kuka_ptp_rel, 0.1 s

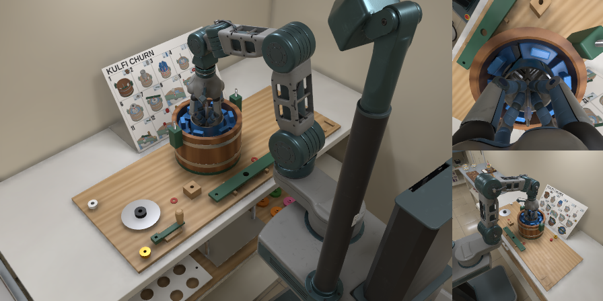R joints -1 -10 5 110 0 65 5, 552 65 164, 0 0 -100, 100 9 0, 13, tips 0 -15 157, 16 0 157, 0 16 157, -16 0 156. Torso joints 583. Base. Camera -372 686 1039, 59 -44 -68, -60 -80 0

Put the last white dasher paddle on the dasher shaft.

PTP_REL {A1 -0.03, A2 0.00, A3 0.30, A4 0.25, A5 0.00, A6 -0.54, A7 0.03}
GRIP(0.0)
